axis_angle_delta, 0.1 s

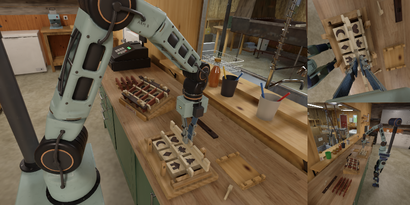R 455 43 163, 1 0 -100, 100 0 1, 9. Base. Camera 85 -436 650, 36 79 -49, 91 -41 2

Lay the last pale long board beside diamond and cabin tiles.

position: -4.6 2.3 -0.4; rotation: 0.22 0.97 0.08 0.6; gripper: 0.0
base: 0.0 0.0 0.0
